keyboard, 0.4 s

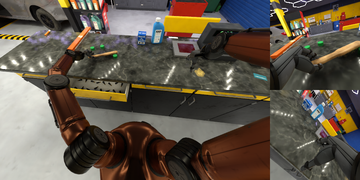R 320 366 410, 0 100 0, 12 0 99, 81, tips 13 -10 103, 18 89 104, 3 90 105, -11 90 102. L -373 524 697, 55 77 33, 31 17 -93, 17, tips 14 -25 104, 18 -54 105, 3 -54 105, -10 -49 101. Camera 563, 0 84 54, 100 0 0

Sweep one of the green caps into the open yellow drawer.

L> d17 s46 e14 x15 thumb -1 1 0 ring 0 -1 0
